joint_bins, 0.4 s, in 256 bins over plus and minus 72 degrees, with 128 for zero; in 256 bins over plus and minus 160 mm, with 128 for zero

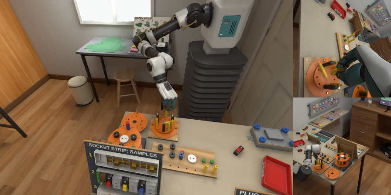R joints -13 64 127 61 -54 -16, 399 -330 141, 13 -11 -98, 70 71 1, 3, tips 15 37 124, 24 56 126, 6 55 125, -10 43 56, -22 41 51. Torso joints 387. Base. Camera 954 -385 685, -76 -7 -65, -6 100 -4

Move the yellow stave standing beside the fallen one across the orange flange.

133 113 128 104 115 156 0 128 128 128 128 128 128 128 128 128 128 128 128 128 128 128 128 128 128 128
